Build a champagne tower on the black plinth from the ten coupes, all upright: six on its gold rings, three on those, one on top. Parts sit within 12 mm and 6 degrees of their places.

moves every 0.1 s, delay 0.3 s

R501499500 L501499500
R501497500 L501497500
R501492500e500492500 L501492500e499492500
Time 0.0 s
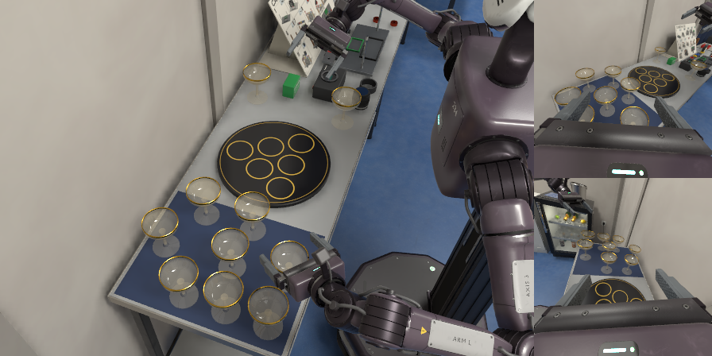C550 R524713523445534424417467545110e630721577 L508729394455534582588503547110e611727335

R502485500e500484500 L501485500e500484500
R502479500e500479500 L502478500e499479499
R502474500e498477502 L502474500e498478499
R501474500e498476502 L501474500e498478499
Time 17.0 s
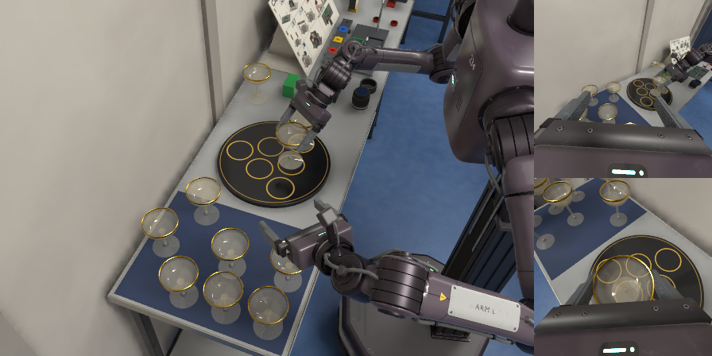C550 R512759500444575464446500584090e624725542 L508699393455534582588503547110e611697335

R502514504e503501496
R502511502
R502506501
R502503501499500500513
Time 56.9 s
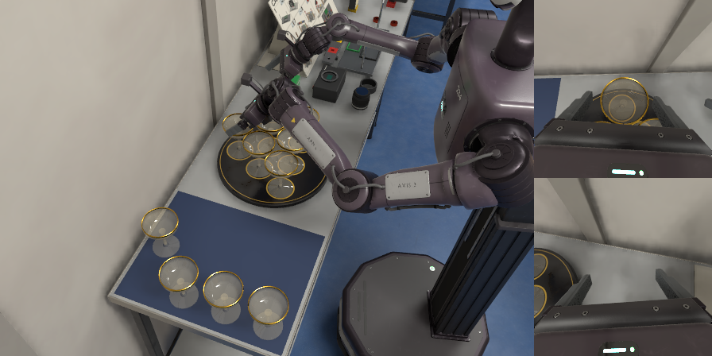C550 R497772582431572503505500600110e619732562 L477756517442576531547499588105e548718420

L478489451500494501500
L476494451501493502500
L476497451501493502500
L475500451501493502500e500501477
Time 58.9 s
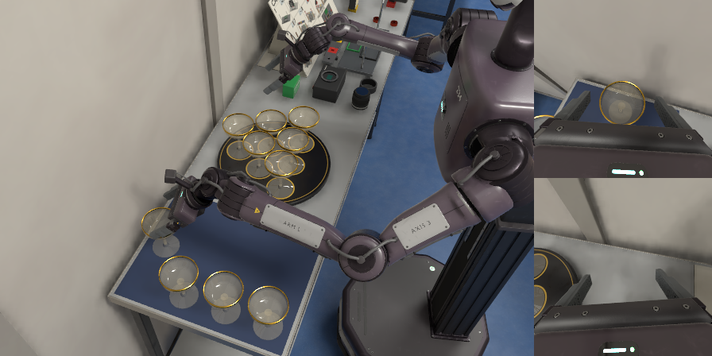C550 R497772582431572503505500600110e619732562 L431759435429569511515500599110e546718382

L497512499
L494517500
L493520500
L494518500
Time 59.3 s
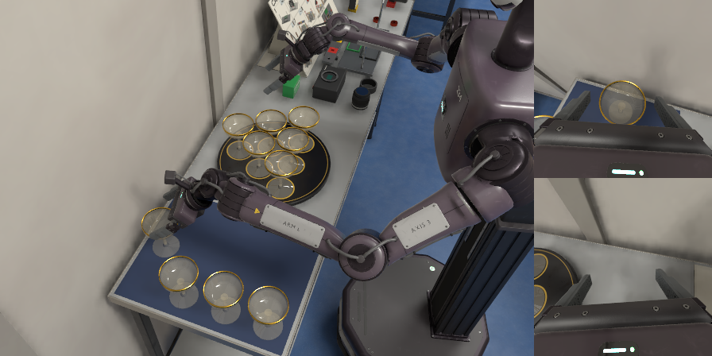C550 R497772582431572503505500600110e619732562 L431760435429569510515500599110e546718382

L496514500500500500472
L498507500
L500503499
hold
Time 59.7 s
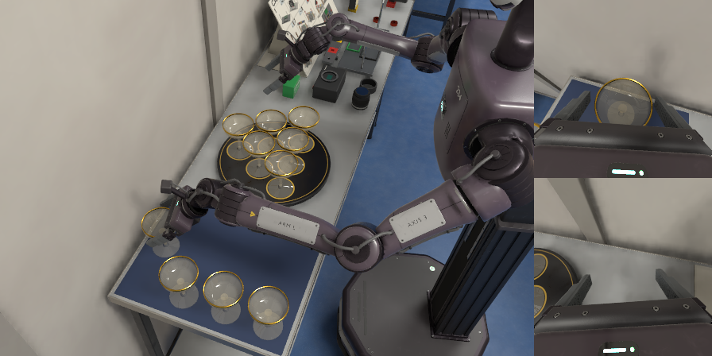C550 R497772582431572503505500600110e619732562 L428768435429569510515500599110e545717386

hold
hold
hold
hold
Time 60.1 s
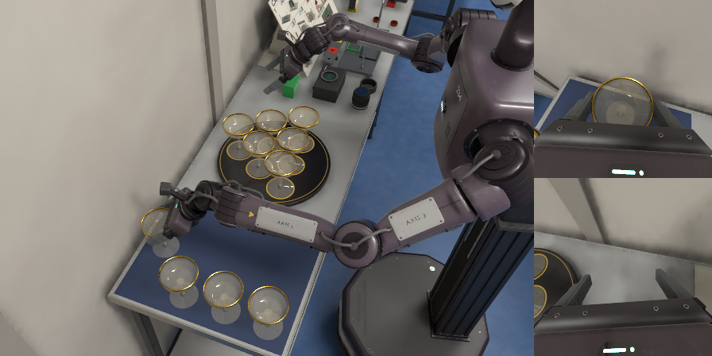C550 R497772582431572503505500600110e619732562 L427771436429569510515500599091e544717388

L501494499
L502488500
L507479505
L515473510500501500500
L524468519500503500500
L530466526501504500500
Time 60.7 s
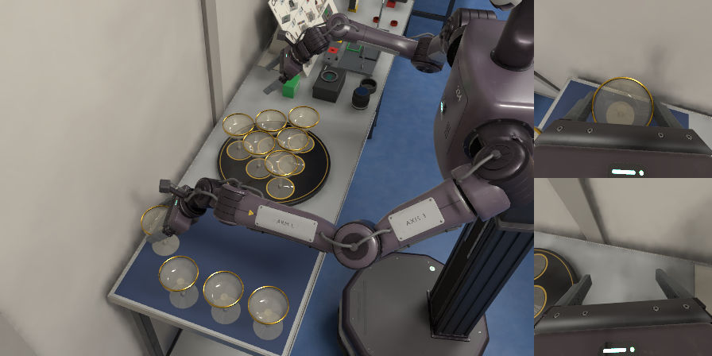C550 R497772582431572503505500600110e619732562 L427768436429570510515500599091e544717387

L534468530501506500500e506509500
L536470533500508500500
L537472536500511500500
L538473537500513500500
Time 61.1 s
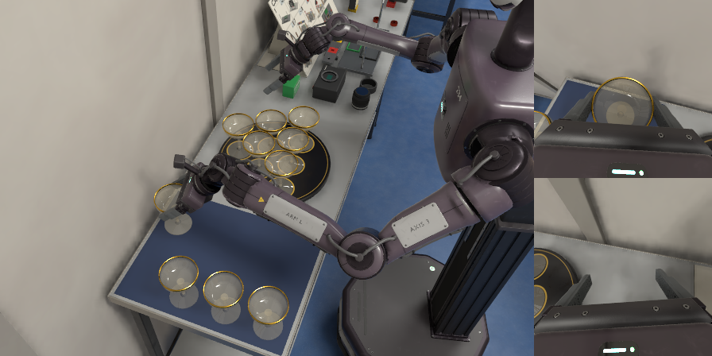C550 R497772582431572503505500600110e619732562 L438754446429569514519500598091e546718383

L539476537500513500500
L539477538500514500500
L540478538501514500500e501506520
L541481539501514500500e502506523
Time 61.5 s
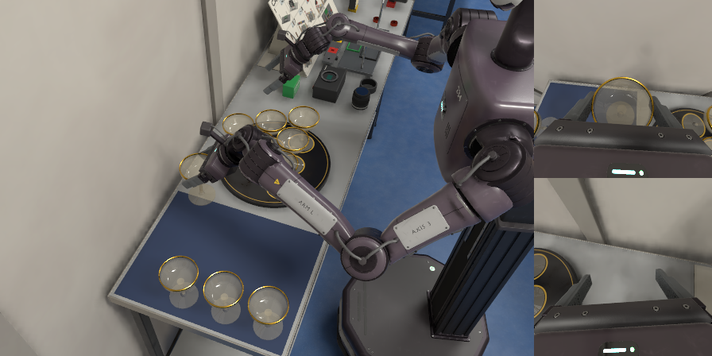C550 R497772582431572503505500600110e619732562 L452744459432569524533500594091e548722385

L541483540500514500500e501504524
L541484540500514500500e499501525
L541486540500514500500e500500525
L541488540500514500500e500499526
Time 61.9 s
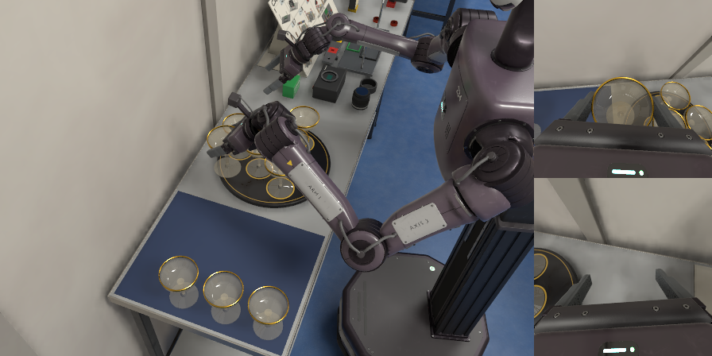C550 R497772582431572503505500600110e619732562 L471734478439569539554500584091e549725392

L542491540500513500500e501499525
L541494540500511500500e502499525
L541496540501509499500e504499525
L539499538501506499500e505499523
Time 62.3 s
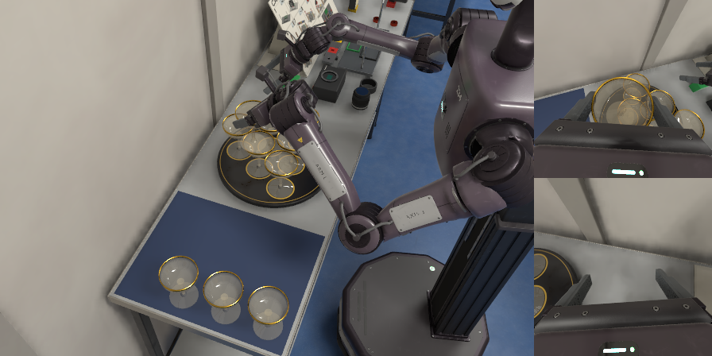C550 R497772582431572503505500600110e619732562 L488729497448569550570500571091e550726403

L534502533500504500500e505499519
L528503527e504500515
L519504517500501500500
L511503509
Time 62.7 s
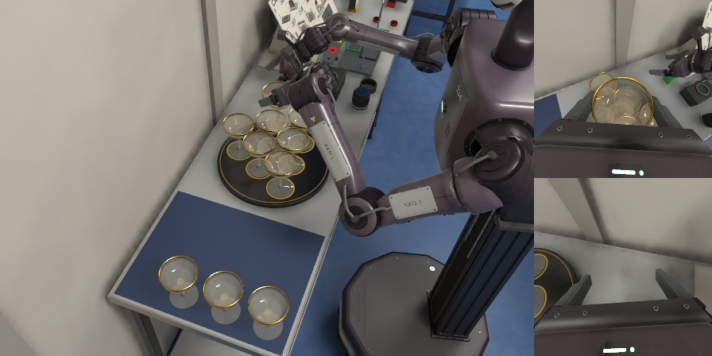C550 R497772582431572503505500600110e619732562 L505729514455569556578500563091e552726414

L506501503
hold
hold
hold
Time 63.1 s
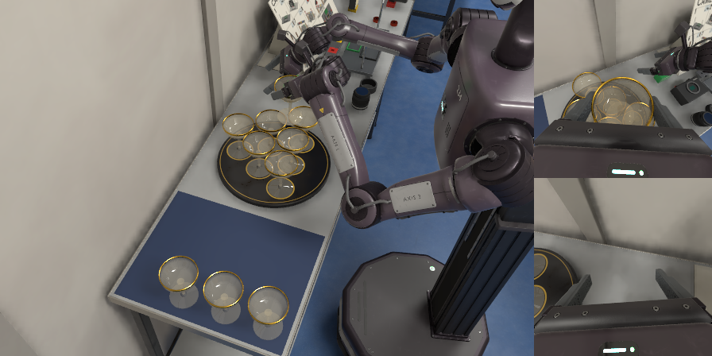C550 R497772582431572503505500600110e619732562 L512731522456570557579500561091e553726418

L500503498
L500507498
L500511498
L500513498
L501511498
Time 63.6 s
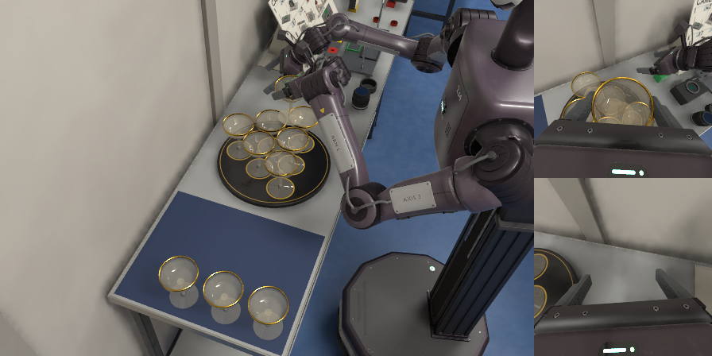C550 R497772582431572503505500600110e619732562 L512731522456570557579500561091e553726418

L501509498
L501505499
L501502499501500500512
hold
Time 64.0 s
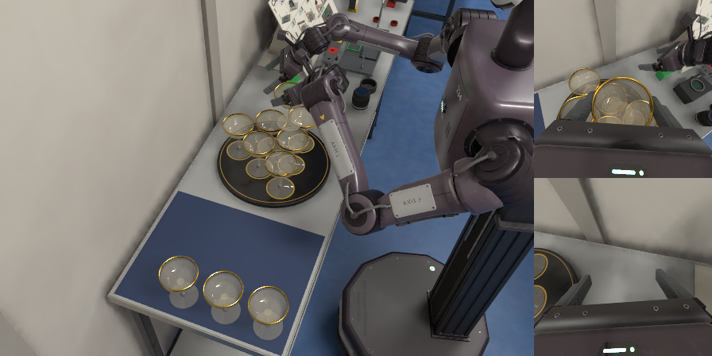C550 R497772582431572503505500600110e619732562 L512737522456570557579500561091e552727413

hold
hold
hold
L501500499500500500500
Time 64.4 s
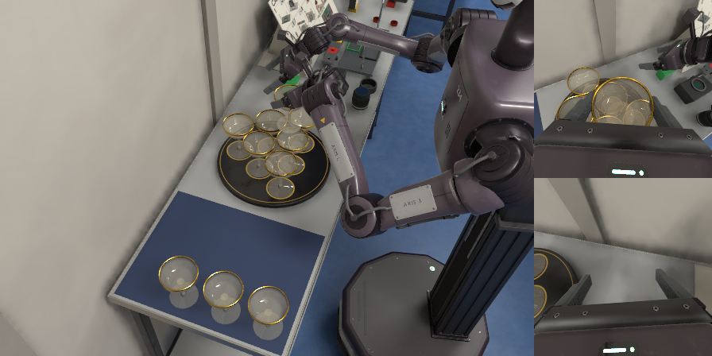C550 R497772582431572503505500600110e619732562 L512739522456569557579500561091e552727412

hold
hold
hold
L503494497
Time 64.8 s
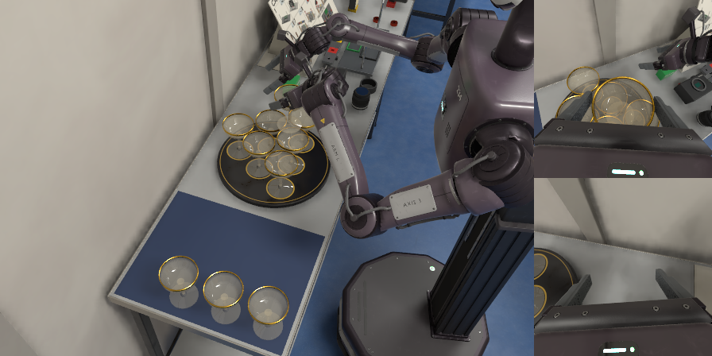C550 R497772582431572503505500600110e619732562 L512739522456569557579500561103e552727412

L504487495
L507477492e506502513
L508472489500500500507e508502519
L507476487e506501517
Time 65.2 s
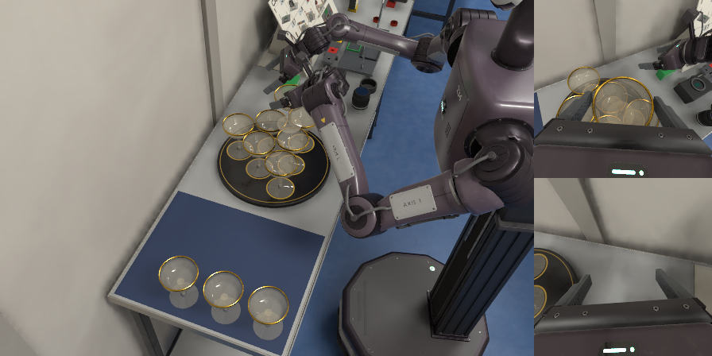C550 R497772582431572503505500600110e619732562 L512737521456569557579500561103e552727412

L503484487e502499510
L502487488e494492502
L502486489500500501500e467468480
L499490479499499500500e452451458
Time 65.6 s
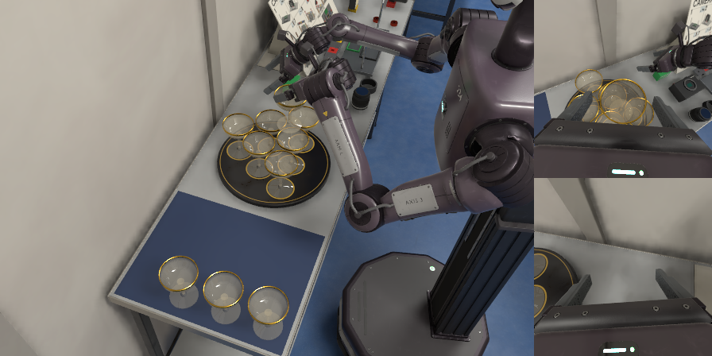C550 R497772582431572503505500600110e619732562 L515728517456569558579499561103e555728418

L492495460499497499500e463457448
L489499448500496499500e480470443
L487503445500495499500e490476441
L485507445499493499500e497476443
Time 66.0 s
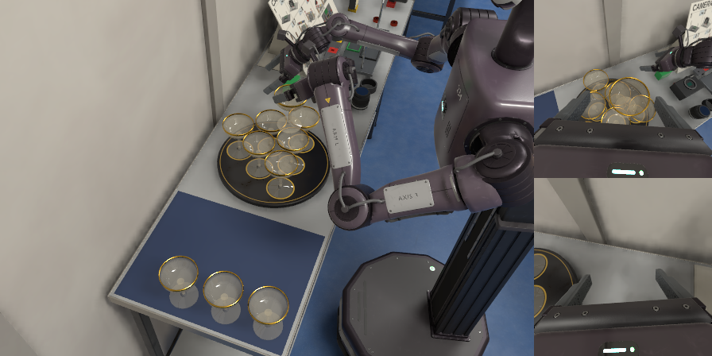C550 R497772582431572503505500600110e619732562 L514723509455569556578500562110e544717410

L484511446499491499500e503475444
L483513447499490499500e508478447
L483515447499490499500
L483515447500490499500
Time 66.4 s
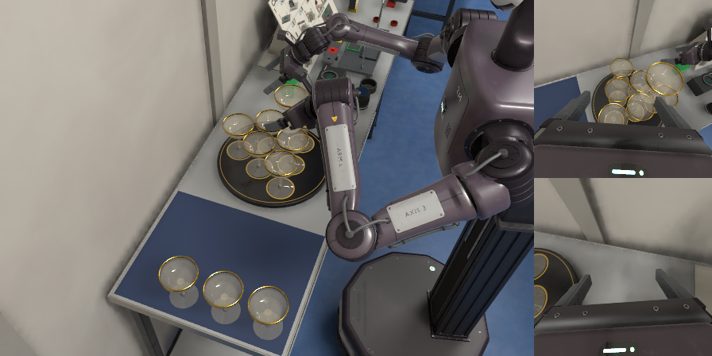C550 R497772581431572503505500600110e619732562 L507725486450570552572500570110e539705384

L483516447500489499500
L482517447499489499500
L482517448499489499500
L483518448499489499500e526503472
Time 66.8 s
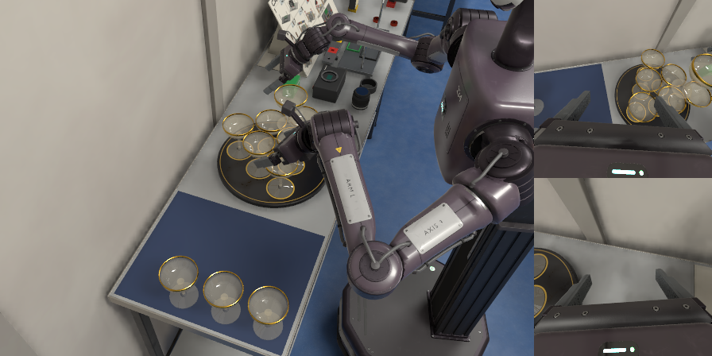C550 R497772582431572503505500600110e619732562 L499732463444571543560499580110e545700363

L483518448499489500500
L482518448499489500500
L482518448499489499500
L483519448500490499500
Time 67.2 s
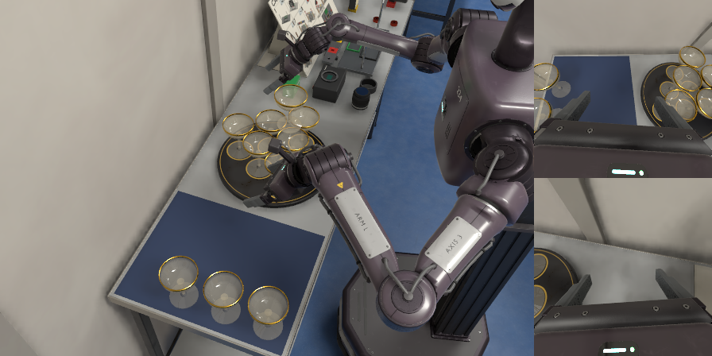C550 R497772582431572503505500600110e619732562 L491740440439572532546499589110e556701348

L484519448500492500500
L485518448499493500500
L485517449499494500500
L486515453500496500500
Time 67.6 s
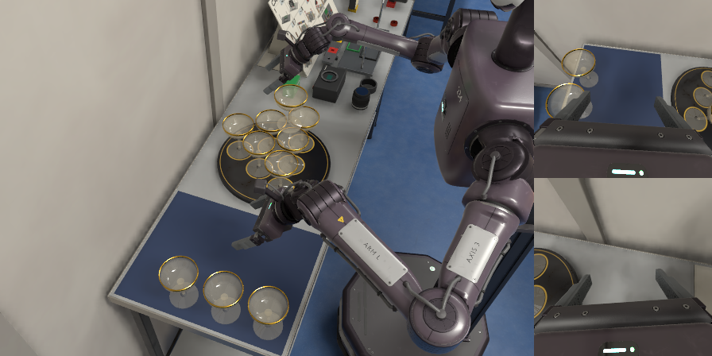C550 R497772582431572503505500600110e619732562 L483749417436573522531499595110e567699338

L488513460500498500500
L492510469500499500500
L495507480500499500500
L498504489
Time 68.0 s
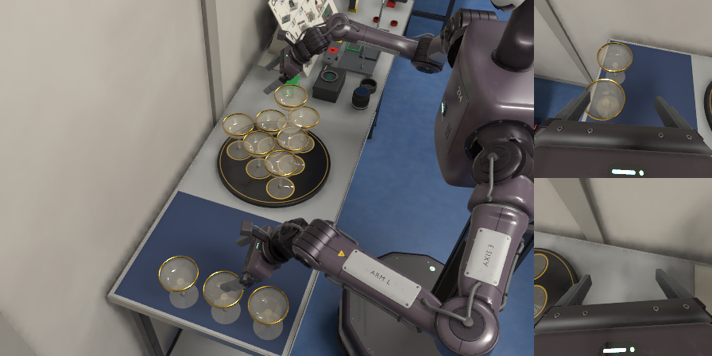C550 R497772581431572503505500600110e619732562 L476756396434574516524500597110e576695332

L500501496
hold
hold
hold
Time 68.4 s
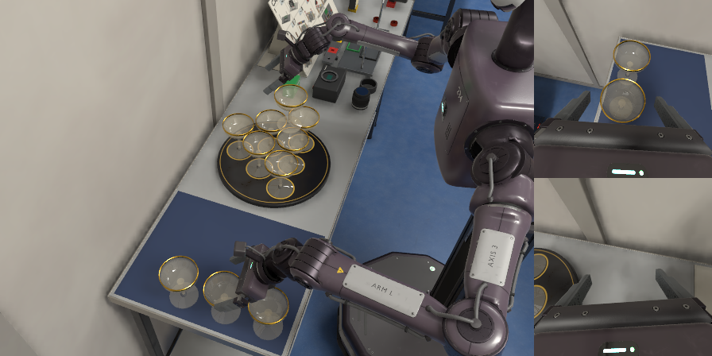C550 R497772581431572503505500600110e619732562 L474759388434574516523500597110e579693331

hold
L501500501
L501500502
hold
L501499500
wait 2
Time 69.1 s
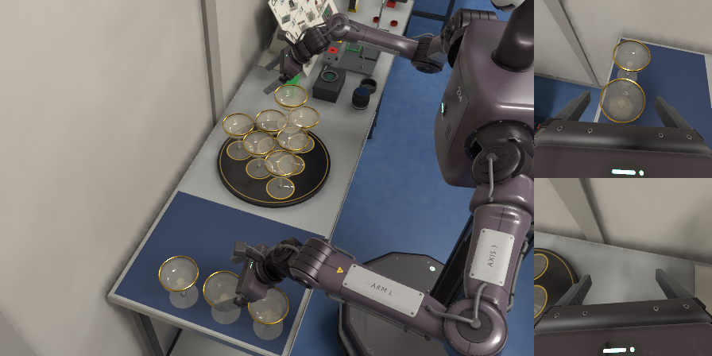C550 R497772581431572503505500600110e619732562 L474759389434574516523500597110e579694331

L499505500
L496511500
L494517501
L492519502
L493518502
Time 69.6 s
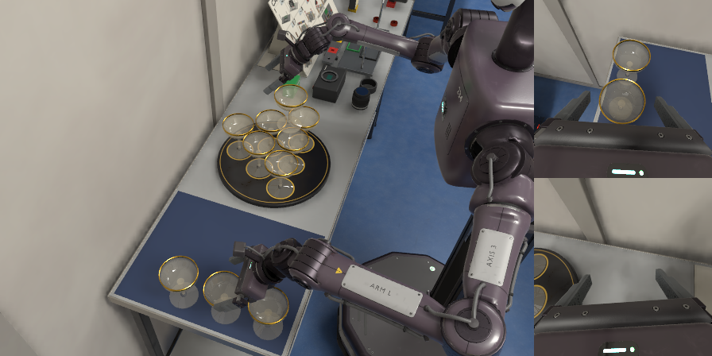C550 R497772581431572503505500600110e619732562 L473761389434574516523500597110e578694331

L495514502500500500472
L498509501
L500504500
L501501499
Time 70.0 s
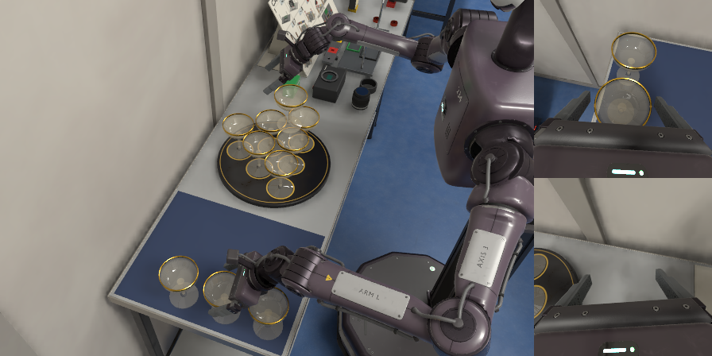C550 R497772581431572503505500600110e619732562 L470769390435574516523500597110e575698334

L501500500
hold
hold
hold
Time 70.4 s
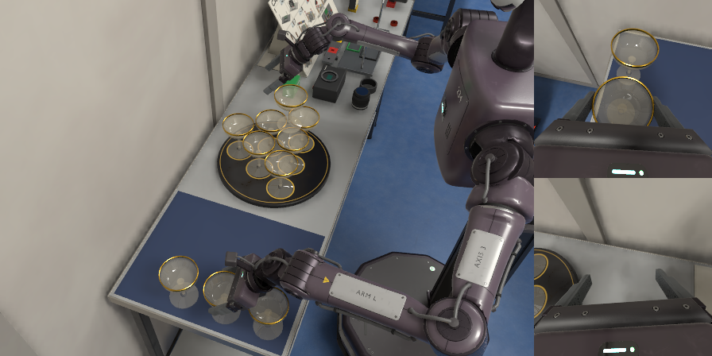C550 R497772581431572503505500600110e619732562 L469771390435574516523500597090e575700335

hold
L501494500500500500490
L501488501
L502479506
L505473515
L508469527
